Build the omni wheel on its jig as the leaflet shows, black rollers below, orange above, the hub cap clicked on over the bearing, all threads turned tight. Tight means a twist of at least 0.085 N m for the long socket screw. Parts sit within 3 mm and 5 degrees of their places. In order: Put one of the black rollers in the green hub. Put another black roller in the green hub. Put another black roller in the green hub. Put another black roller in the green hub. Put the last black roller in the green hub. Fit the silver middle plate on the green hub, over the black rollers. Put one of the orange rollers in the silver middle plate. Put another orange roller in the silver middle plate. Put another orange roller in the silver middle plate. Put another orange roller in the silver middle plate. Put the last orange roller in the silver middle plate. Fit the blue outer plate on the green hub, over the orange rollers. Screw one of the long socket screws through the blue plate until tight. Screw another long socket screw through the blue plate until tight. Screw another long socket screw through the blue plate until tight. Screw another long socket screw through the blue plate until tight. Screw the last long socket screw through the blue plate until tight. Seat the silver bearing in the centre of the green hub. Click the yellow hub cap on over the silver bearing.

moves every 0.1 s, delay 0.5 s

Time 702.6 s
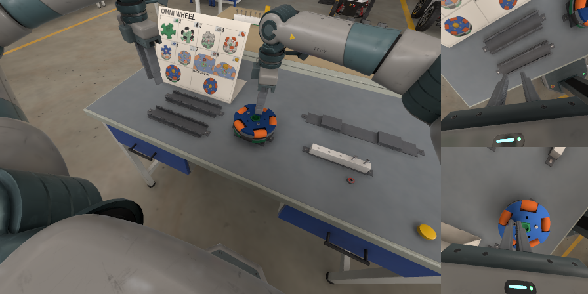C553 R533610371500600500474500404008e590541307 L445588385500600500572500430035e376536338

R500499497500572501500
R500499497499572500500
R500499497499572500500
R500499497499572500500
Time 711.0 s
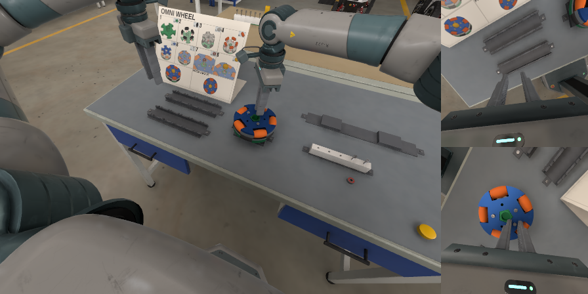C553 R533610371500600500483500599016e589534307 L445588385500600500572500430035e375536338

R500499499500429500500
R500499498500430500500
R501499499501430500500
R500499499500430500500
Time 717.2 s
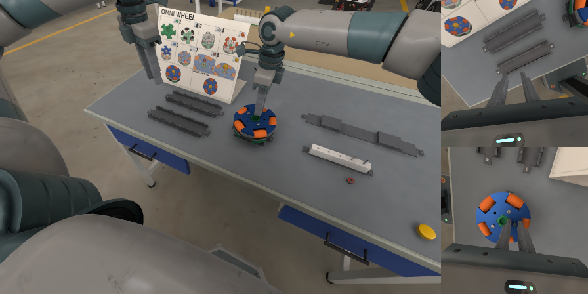C553 R533611371500600500533500594017e589532307 L445588385500600500572500430035e376536338

R501499498501429500500
R500499498501429500500
R500499498501428500500
R500499499500429500500
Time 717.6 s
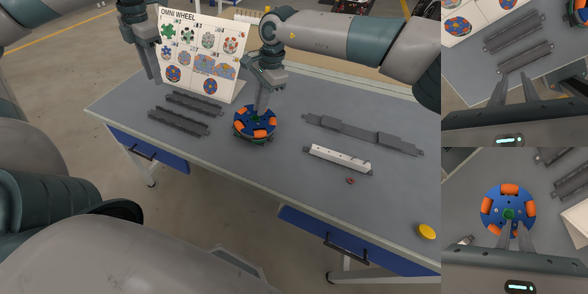C553 R533611371500600500453500588017e589535307 L445588385500600500572500430035e375536338

R501499499500429499500
R501499499500429500500
R500499499500429500500
R500499498500429500500
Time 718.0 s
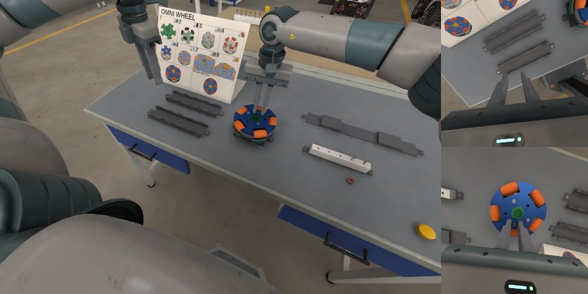C553 R533611371500600500403500524017e590538307 L445588385500600500572500430035e375536338

R501499498500429500500
R501499498500428500500
R501499499500428500500
R500499499500429500500
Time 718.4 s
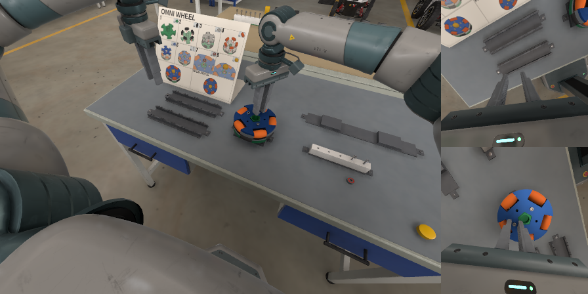C553 R533611371500600500418500443017e590540307 L445588385500600500572500430035e375536338

R500499499500429500500
R500499499500429500500
R500499499500429500500
R500499498500445500500
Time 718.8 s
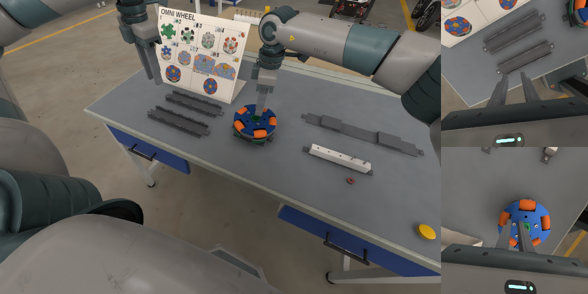C553 R533611371500600500487500401017e590541307 L445588385500600500572500430035e375536338

R500499498501468500482
hold
hold
R501499499500500500500
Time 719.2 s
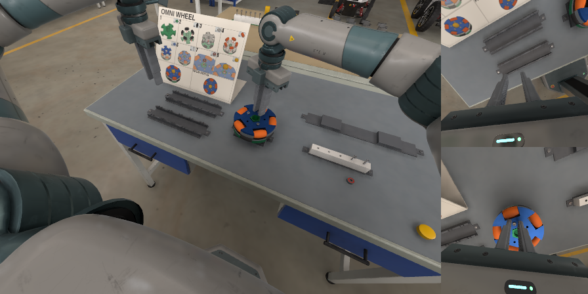C553 R533611371500600500566500425017e590543307 L445588385500600500572500430035e375536338

hold
hold
hold
hold
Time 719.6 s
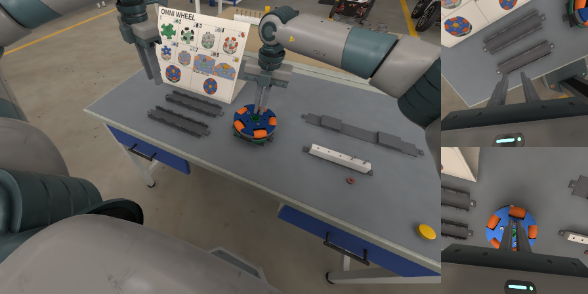C553 R533611371500600500593500464008e591543307 L445588385500600500572500430035e375536338

R501499499500524500500
R501499499500548500500
R501499499500566500500
R501499498500570500500
R501499498500571500500
R501499498500572500500
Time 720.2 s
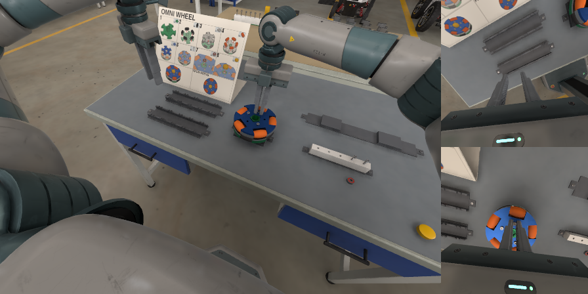C553 R533611371500600500593500464008e591543308 L445588385500600500572500430035e375536338

R501499498500572500500
R501499498500572500500e497493500
R501499497500572500500
R501499497500572500500
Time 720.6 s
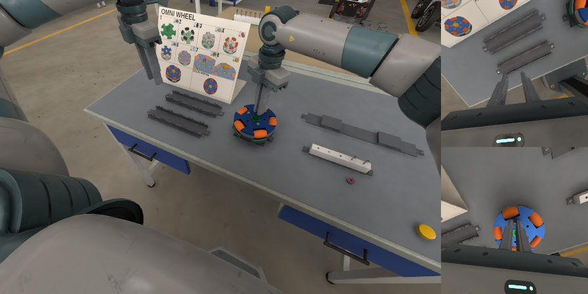C553 R533611371500600500545500411008e590543307 L445588385500600500572500430035e376536338

R501499497500572500500
R501499497500572500500
R501499497500572500500
R500499497499572500500
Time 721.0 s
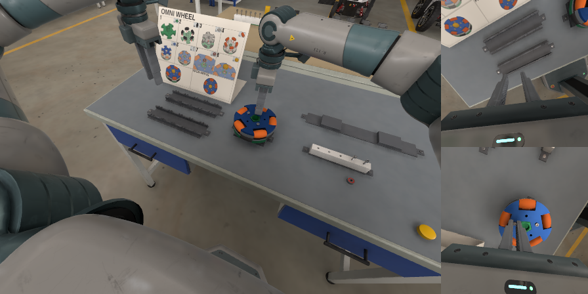C553 R533611371499600500463500407008e590541307 L445588385500600500572500430035e375536338

R500498496499572500500
R500498496499572500500
R500498497500572500500
R500498498500571500500
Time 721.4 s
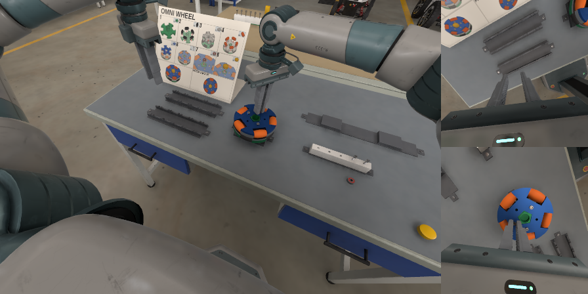C553 R533610372499600501406500467008e590539307 L445588385500600500572500430035e375536338

R501498498500566500500
R501498498500546500500
R501498498500524500500
hold
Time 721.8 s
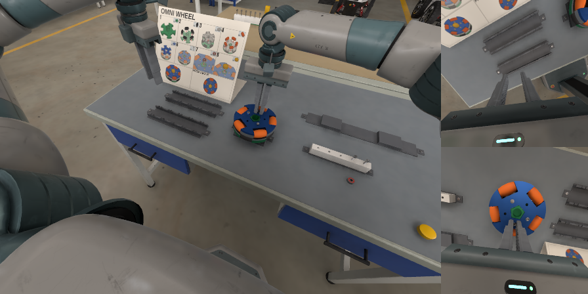C553 R533610371500600500413500549008e590537307 L445588385500600500572500430035e375536338

hold
R501499498500501500500
hold
hold
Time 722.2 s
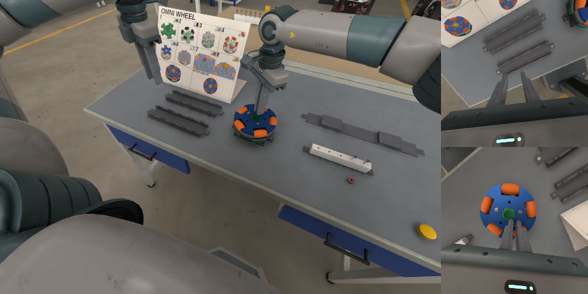C553 R533610371500600500464500593008e589535307 L445588385500600500572500430035e376536338

R501499498500504500500
R501499498500523500500
R501499498500542500500
R501499498500541500500
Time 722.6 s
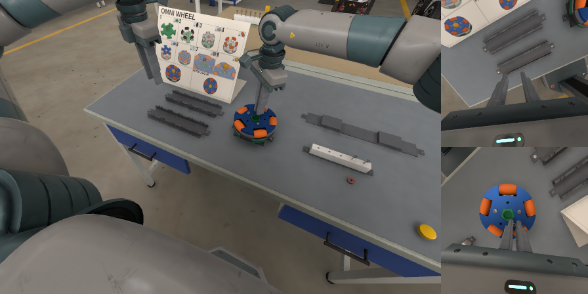C553 R533610371500600500467500594008e589535307 L445588385500600500572500430035e376536338

R501499498500525500500
hold
hold
hold
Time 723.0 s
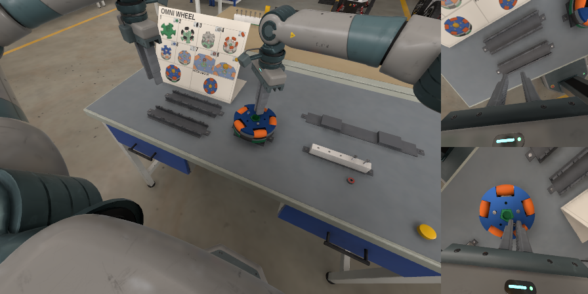C553 R533610371500600500481500598008e589534307 L445588385500600500572500430035e376536338

R500498497500522500500
R500498497500541500500
R500498497500540500500
hold
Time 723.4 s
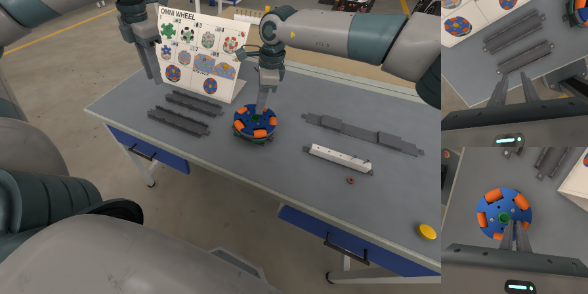C553 R533610371500600500510500599008e589533307 L445588385500600500572500430035e375536338

hold
hold
hold
R500499498499501500514
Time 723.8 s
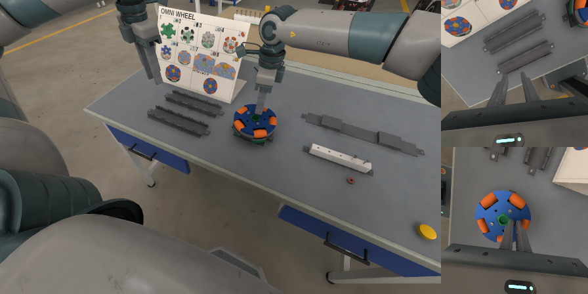C553 R533610371500600501537499593008e589532306 L445588385500600500572500430035e375536338

hold
hold
hold
R500499499
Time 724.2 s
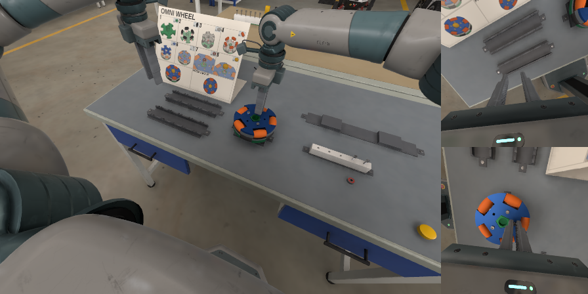C553 R533610371500600501548499588008e589532306 L445588385500600500572500430035e375536338

R500496498500499500500
R502492497501495500500
R508486494501485500500
R518481489500473500500
R532480480500459500500
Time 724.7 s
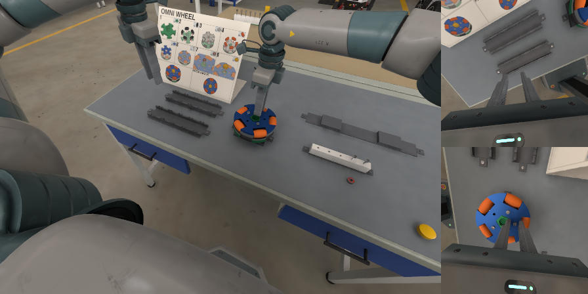C553 R533610371500600500548500588022e588532307 L445588385500600500572500430035e375536338

R546481473500449500500
R556487466500443500500
R562493463499441500500
R564498461499440500500
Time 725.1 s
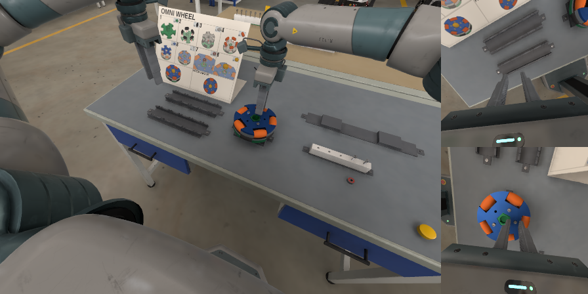C553 R534608370500600500540500592022e590531306 L445588385500600500572500430035e376536338

R564501461499439500500
R564504461500439500500
R564506461499439500500
R564509461499440499500
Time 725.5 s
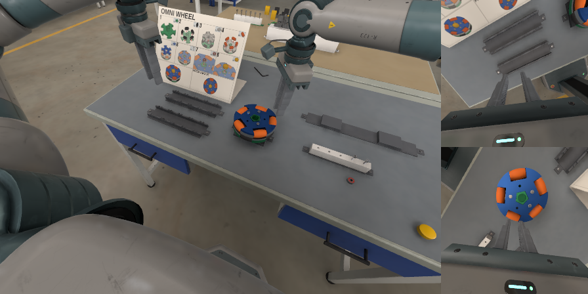C553 R550602362500600501481499598022e604528299 L445588385500600500572500430035e375536338

R564512461499440499500
R560514463500440499500e540513452
R556516466500441500500
R546517472500446500500
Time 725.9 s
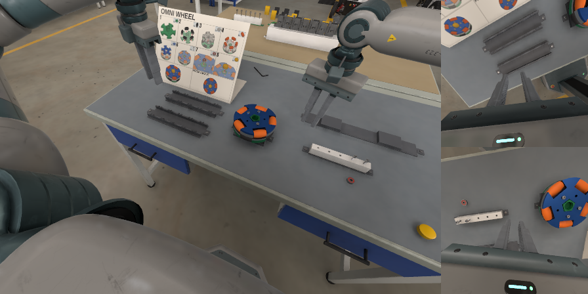C553 R571603349499600501421499562022e625531286 L445588385500600500572500430035e375536338

R536517478499455500500
R523513486499469500500
R513510491500482499500
hold
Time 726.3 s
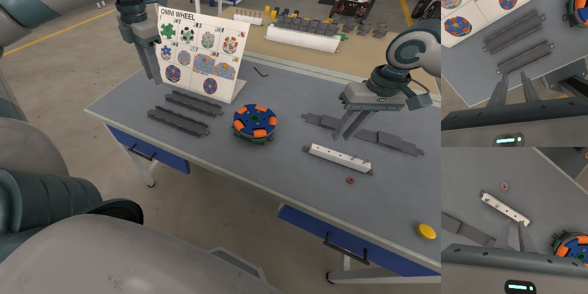C553 R592607337500600501400500496022e641536269 L444588385500600500572500430035e375536338

hold
hold
hold
hold
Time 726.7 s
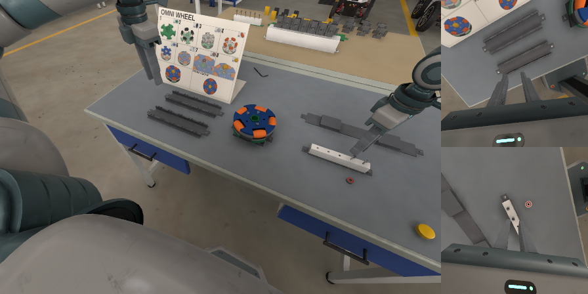C553 R604613330499600500414499448022e649541258 L444588385500600500572500430035e375536338

hold
R500500500
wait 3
R501502499
R501504498
R501506498
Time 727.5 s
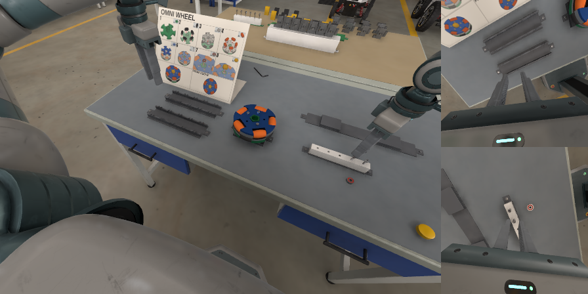C553 R605614329500600501416500445022e649542256 L444588385500600500572500430035e375536338

R501506498
R501508499
R501509499
R500509499
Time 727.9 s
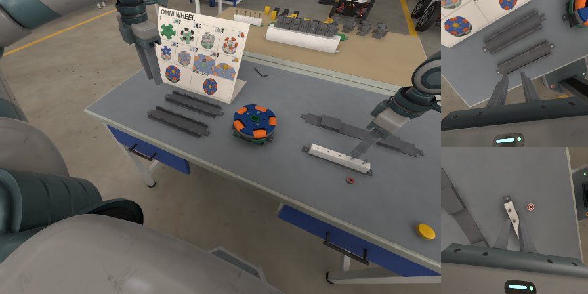C553 R605615330500600501416500445022e649542257 L444588385500600500572500430035e375536338

R500507499
hold
R500501499500500501478
hold
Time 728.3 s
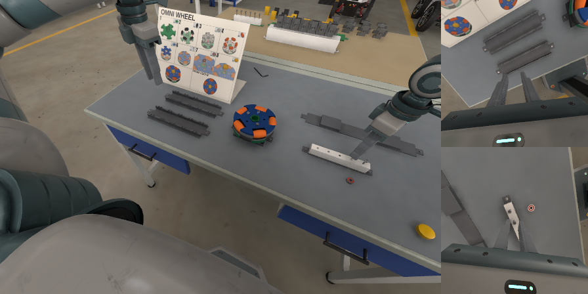C553 R605617329500600500416500445022e650544257 L444588385500600500572500430035e375536338

hold
R500499499500500500500
hold
R500495499
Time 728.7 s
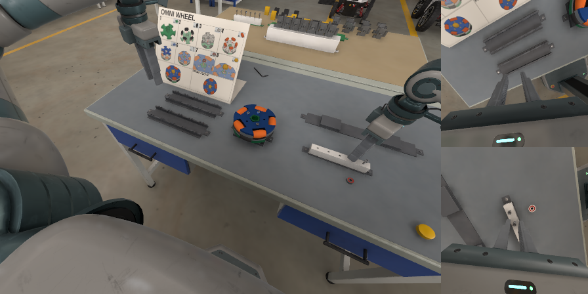C553 R605620329500600500416500445019e650545257 L444588385500600500572500430035e375536338

R501490499
R500481499
R500474499500499500500
R498468499500494500500
R495467501500487500500
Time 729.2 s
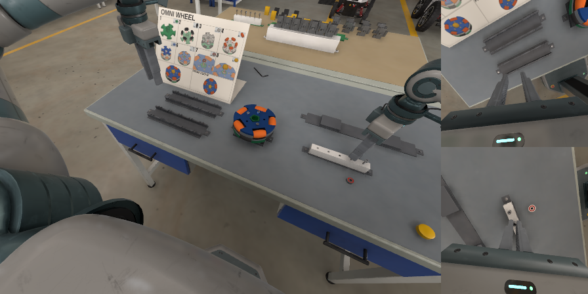C553 R605620330500600500416500445008e650545257 L444588385500600500572500430035e375536338

R483467505500472500500e490482514
R470469510500457500500
R454472516500443500500
R443476521500435500500
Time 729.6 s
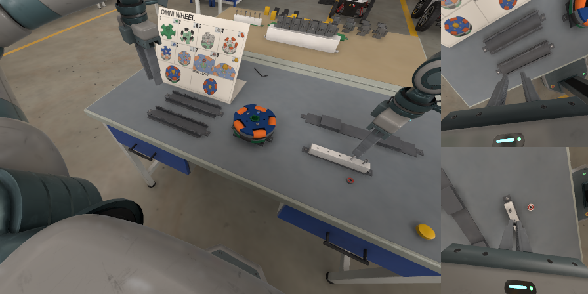C553 R605614330500600500417500444008e649543256 L444588385500600500572500430035e375536338

R436480524500432500500
R433484524500431500500e458493551
R431486525500431500500
R430488525501431500500
